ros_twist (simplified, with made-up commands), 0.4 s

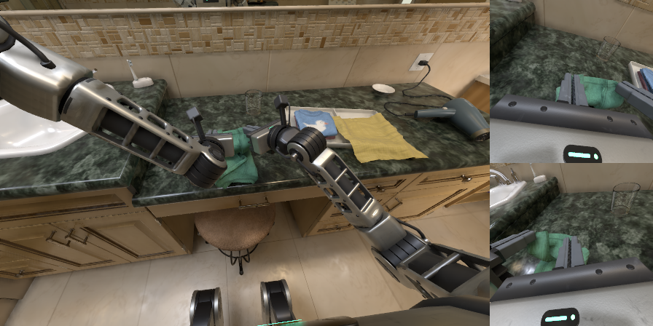R 532 -61 121, 80 48 -36, 52 -86 1, 3. L 523 45 120, 93 1 -36, 2 -100 0, 4. Base. Head -6 48. Camera 118 -8 432, 67 -7 -74, -10 -99 0

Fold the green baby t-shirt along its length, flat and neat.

right_twist: {linear: {x: 0.100, y: 0.014, z: -0.003}, angular: {x: -0.09, y: 0.16, z: -0.15}}
right_gripper: {position: 0.000}
left_twist: {linear: {x: 0.100, y: 0.011, z: -0.002}, angular: {x: 0.00, y: 0.19, z: -0.02}}
left_gripper: {position: 0.005}
cmd_vel: {linear: {x: 0.000, y: 0.000}, angular: {z: 0.000}}
head: {pan: 0.00, tilt: 0.00}
